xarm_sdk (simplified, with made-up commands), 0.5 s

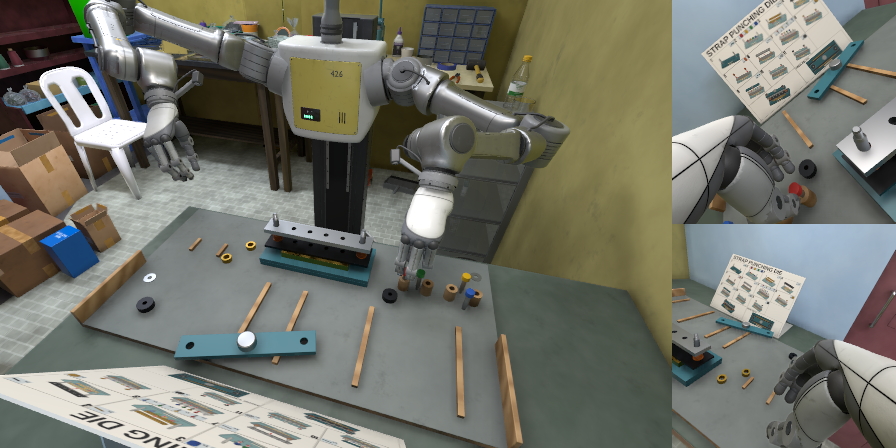R 552 -190 152, 0 34 -94, 98 16 6, 31, tips 15 27 134, 26 75 135, 7 74 136, -11 43 71. L 637 324 82, 0 0 -100, -100 8 0, 23, tips 15 -31 134, 26 -70 136, 7 -70 135, -10 -44 72. Base. Camera 1085 298 517, -75 -20 -63, -27 96 2
right.set_servo_cartesian([551.9, -190.3, 152.0, 176.2, -19.8, 100.8])
right.set_gripper_position(253)
right.move_thumb(14.7, 27.1, 134.3)
right.move_index(25.8, 74.5, 135.2)
right.move_middle(6.6, 73.9, 135.6)
right.move_ring(-11.1, 43.4, 71.3)
left.set_servo_cartesian([637.5, 323.9, 82.5, 180.0, 0.0, -94.6])
left.set_gripper_position(190)
left.move_thumb(15.4, -31.0, 133.8)
left.move_index(25.8, -70.5, 135.5)
left.move_middle(6.6, -70.4, 135.4)
left.move_ring(-10.4, -43.6, 71.6)
base.move(0.0, 0.0, 0.0)

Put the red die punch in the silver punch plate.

right.set_gripper_position(254)
right.move_thumb(14.7, 27.3, 134.4)
right.move_index(25.8, 74.8, 135.2)
right.move_middle(6.6, 74.0, 135.6)
right.move_ring(-10.9, 43.5, 71.0)
left.set_servo_cartesian([637.7, 323.6, 67.1, 180.0, 0.0, -94.6])
left.set_gripper_position(189)
left.move_thumb(15.2, -30.8, 133.8)
left.move_index(25.8, -69.4, 135.5)
left.move_middle(6.6, -70.1, 135.7)
left.move_ring(-10.4, -43.6, 71.7)
